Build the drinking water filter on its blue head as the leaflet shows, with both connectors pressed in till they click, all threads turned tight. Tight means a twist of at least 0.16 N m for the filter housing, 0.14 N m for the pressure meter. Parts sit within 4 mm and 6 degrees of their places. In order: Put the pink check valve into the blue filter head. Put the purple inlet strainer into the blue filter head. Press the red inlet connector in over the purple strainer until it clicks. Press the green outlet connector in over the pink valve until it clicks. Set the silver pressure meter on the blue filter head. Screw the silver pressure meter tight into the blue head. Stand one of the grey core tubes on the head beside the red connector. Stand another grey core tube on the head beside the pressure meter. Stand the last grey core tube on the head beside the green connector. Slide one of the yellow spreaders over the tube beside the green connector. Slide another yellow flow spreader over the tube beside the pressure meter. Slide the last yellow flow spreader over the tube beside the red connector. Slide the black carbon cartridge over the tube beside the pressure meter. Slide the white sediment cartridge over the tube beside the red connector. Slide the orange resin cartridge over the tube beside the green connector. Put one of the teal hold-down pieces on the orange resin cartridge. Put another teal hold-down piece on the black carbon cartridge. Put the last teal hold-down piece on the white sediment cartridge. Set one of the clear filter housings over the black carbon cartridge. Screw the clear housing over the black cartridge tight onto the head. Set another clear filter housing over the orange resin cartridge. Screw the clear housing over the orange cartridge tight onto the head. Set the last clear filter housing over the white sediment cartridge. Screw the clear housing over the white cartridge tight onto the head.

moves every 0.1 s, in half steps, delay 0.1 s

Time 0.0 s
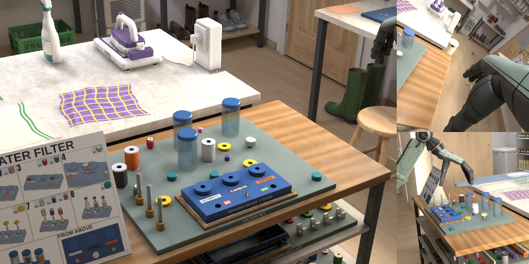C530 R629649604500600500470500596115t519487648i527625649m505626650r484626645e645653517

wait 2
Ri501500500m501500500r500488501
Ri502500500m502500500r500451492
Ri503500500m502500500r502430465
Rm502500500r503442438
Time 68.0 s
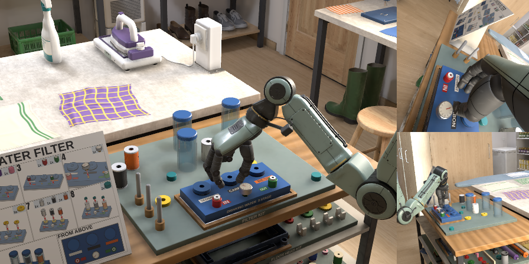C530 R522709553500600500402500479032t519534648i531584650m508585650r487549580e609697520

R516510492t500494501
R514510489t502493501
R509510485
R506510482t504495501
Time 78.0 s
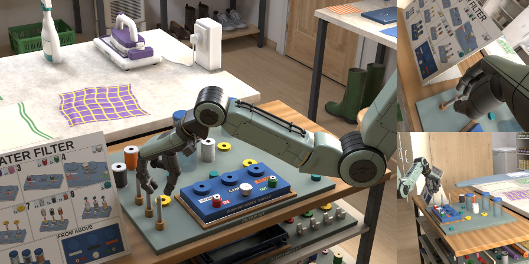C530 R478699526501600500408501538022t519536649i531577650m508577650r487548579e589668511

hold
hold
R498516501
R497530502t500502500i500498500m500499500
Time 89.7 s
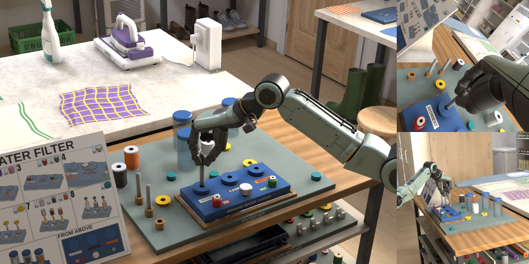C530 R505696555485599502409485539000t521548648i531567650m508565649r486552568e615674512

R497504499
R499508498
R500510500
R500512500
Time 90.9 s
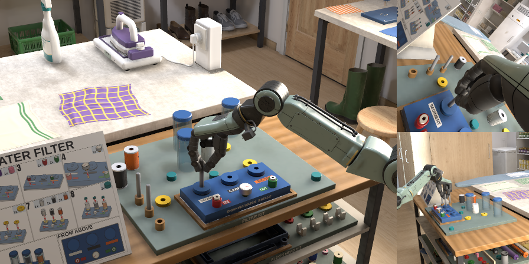C530 R504700555485599502409485539000t520548647i531568650m508565649r487551569e617674512

Rt499486501i501510500m501513501r500498510
Ri500509500m501512501r500498508
Ri499505499m500509501
Ri498502499m500506501
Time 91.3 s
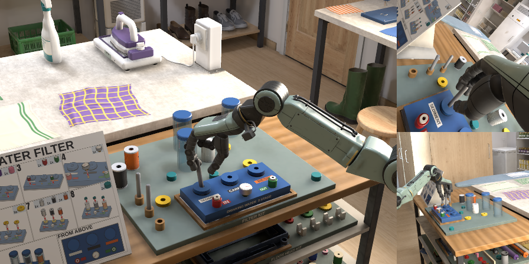C530 R504701555485599502409485539026t519534648i532580650m508579649r487548580e617674512

Ri498500500
Ri499499500m500499500
Ri500498500m500497500
Ri501498500m500496500
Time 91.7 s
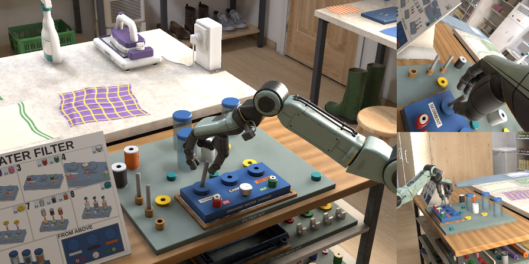C530 R504701555485599502409485539027t519534648i530579649m508581650r487548580e617674512

hold
Rm500499500
R500486500
R500464500
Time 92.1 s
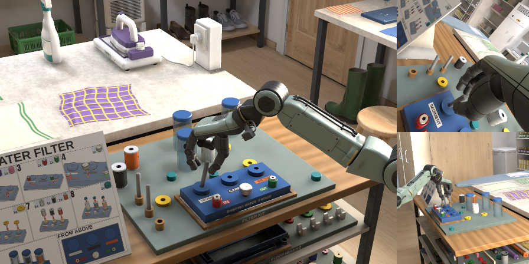C530 R504699555485599502409485539026t519534648i531578650m508578650r487548580e616674512

R484448493499500498500t500502500i500498500m500499500
R455446481499500494500t500503499i499499500m500498499r500500499
R426460468499500491500t500501500m500499500
R408484461500500488500
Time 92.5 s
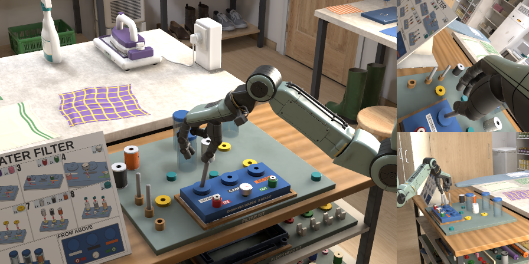C530 R496689551488599501409489539022t520536648i530577650m508577649r487548579e604672515

R403502457499500487500t500503500i500498500m500498500r500500499
R404512456497498488500t500500501i501500500m500499500r500500501
R418524462498498489500t500501500m500499500
R438536472499500494500t500499500m500501500r500500501
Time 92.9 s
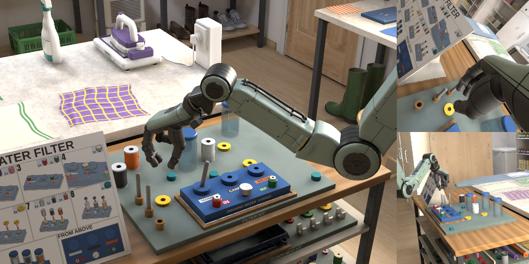C530 R475692542499600500408499538021t519536649i531577650m508576650r487548580e584665517

R463540483499500498500
R484536493500500500500
R497526499
R503512501
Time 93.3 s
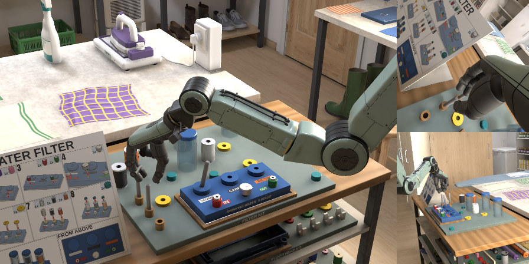C530 R470699539501600500408501539022t519536648i531577650m508577650r487548580e581663516

hold
hold
R500500500
R498508501
R497522502
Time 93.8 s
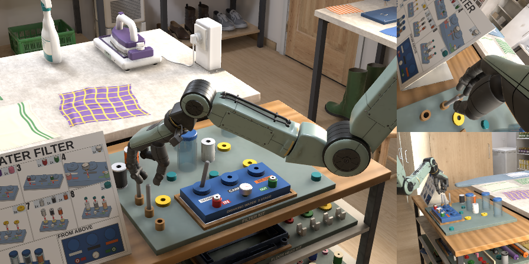C530 R470700539500600500408500539022t519536648i531577650m508577650r487548580e582664516

R498528504t500502500i500497500m500498500
R499526503i499499500m500499500r500500499
R500520500t501506498i499498499m500497499r500500497
R500512500t500501500i500498500m500498500r500501500
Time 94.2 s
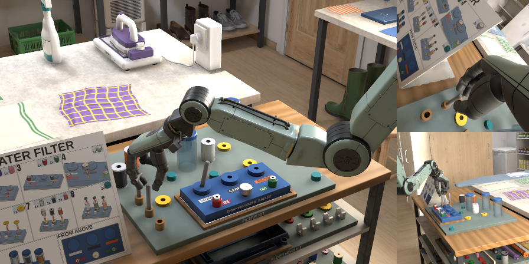C530 R470705540500600500408500539019t520538648i531575650m508575650r487548579e582664516

R500506500t500502501i500497501m500496501r500500501
Rm500496501
Rt500503500i500496500
Rt500504499i500497499m500497499r500500499
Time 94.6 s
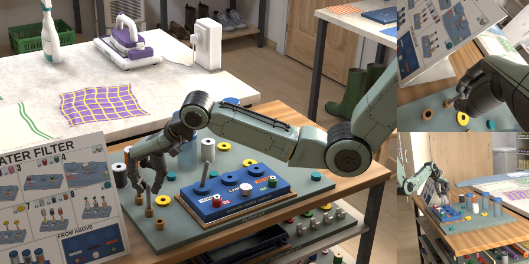C530 R470707540500600500408500539013t520540649i530573650m508571650r487548580e582664516

Rt499501500i500498500m500498500r500500501
Rt499504500i500496500m500495500r500500501
Ri500496500m500495500
Rt500504500i500494500m500495500
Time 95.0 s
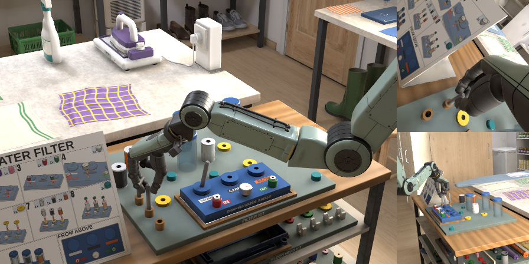C530 R470707540500600500408500539005t519543649i531568650m508567650r487548580e582664516

Rt500501499i500499499m500499499r500500499
Rt501505498i499498499m500499499r500500498
Rt501510497i499497498m500497498r500500496
Rt501510497i499496498m500496498
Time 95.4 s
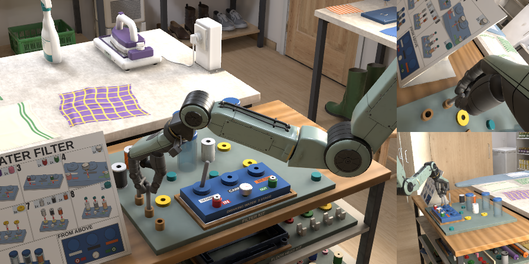C530 R470707540500600500408500539003t519544648i531567650m508565650r487548579e582664516

Ri499495498r500500496
Rr500500497
Rr500500497
Rr500501497
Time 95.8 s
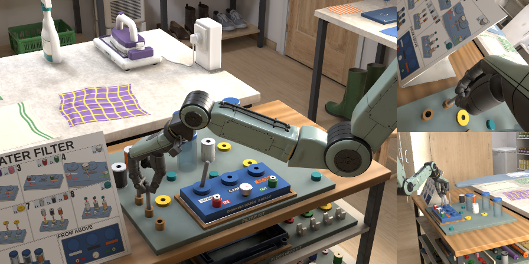C530 R470707540500600500408500539001t519546648i531568650m508565649r487549574e582664516

R500496500
R502476499r500501497
R503452501
R510430513r500501497
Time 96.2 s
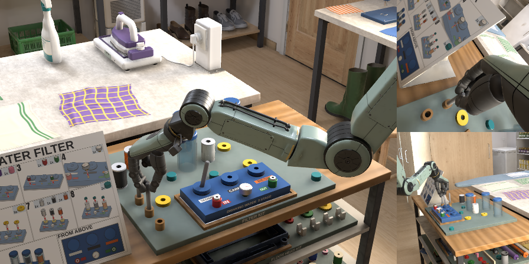C530 R470703540500600500408500539001t519546648i531568650m508565649r487550571e582664516

R523422530
R545438550
R564460566i499494498r500501499
R578478569
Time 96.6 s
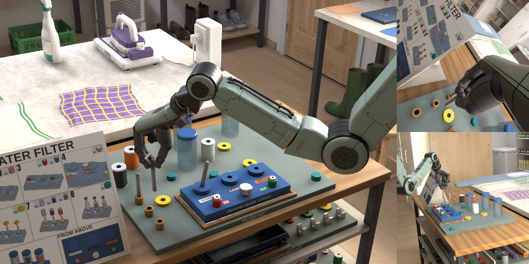C530 R477689548500600500408500538001t519546648i531568650m508565649r487551568e585665520

R587490564
R593500555
R597502546
R599502535
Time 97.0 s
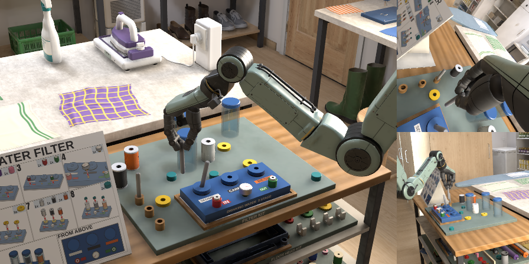C530 R496686561499600500408499538001t519546648i531567650m508565649r487551568e597669522

R596502526
R585502516
R572502510
R554504504
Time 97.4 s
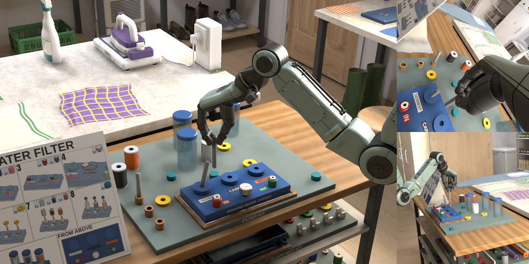C530 R516686566499600500408499538001t519546648i531567650m508565649r487551568e610673518

R536504501
R517504501
hold
hold
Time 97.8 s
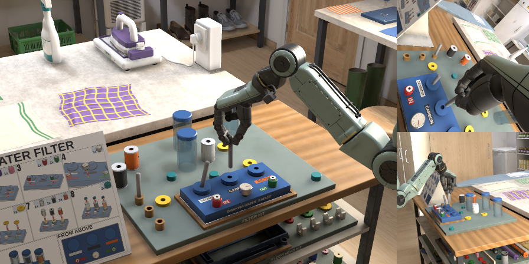C530 R522687566500600500408500539001t519546648i531567650m508565649r487551568e613673517

hold
R502514499502500503500
R506528499503500508500
R506530499
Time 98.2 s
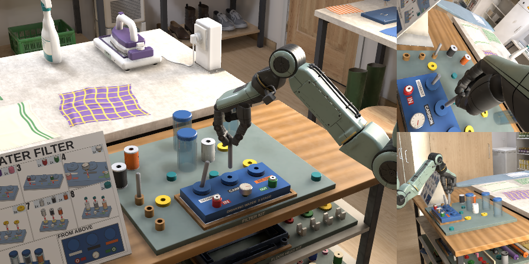C530 R522689566498600501408498538001t519546648i531567650m508565649r487551568e616674515

R502524499
R500516500
hold
R500500500501500502500
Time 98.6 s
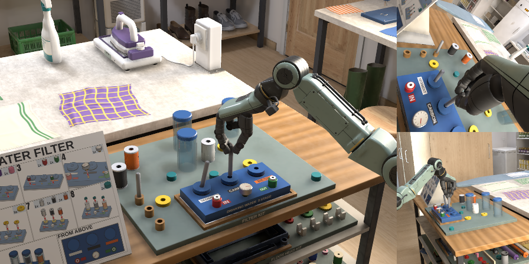C530 R523694566497600501408497538001t519546648i531567650m508565649r487551568e618674513

hold
hold
R499502503
R499506503
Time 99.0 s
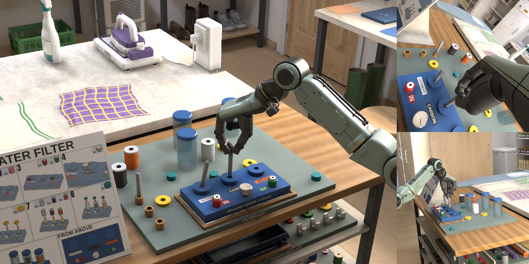C530 R523694566496600501408496538001t519546648i531567650m508565649r487551568e618674513

R499508503
R500512500
R502516499
R502518499
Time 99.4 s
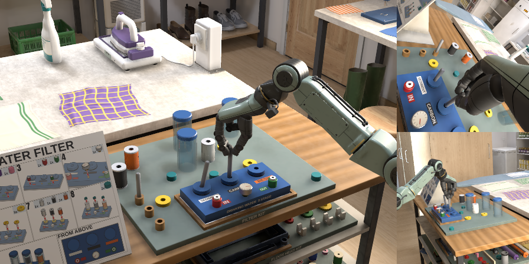C530 R523696567496600501408496538001t519546648i531567650m508565649r487551568e619674513

R500512500
hold
hold
Rt501506499i499496499m500497499
